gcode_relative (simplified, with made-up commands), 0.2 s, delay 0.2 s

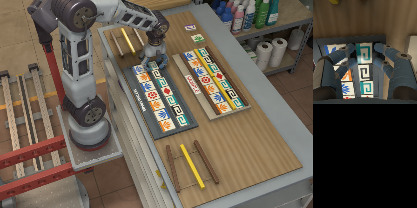R 656 146 37, 0 15 -99, 100 -3 0, 39, tips 18 -28 147, 18 27 146, -18 28 146, -18 -28 146. Base. Camera 245 -946 1165, 23 60 -77, 93 -36 0

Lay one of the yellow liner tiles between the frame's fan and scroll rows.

G91 G1 X-3.2 Y12.6 Z14.1 A-0.2 B0.1 C0.0 S36.0
M100 (thumb) 0.0 3.5 -0.1
M100 (index) 0.0 -2.8 -0.1
M100 (middle) 0.0 -3.1 0.1
M100 (ring) 0.0 2.7 0.0
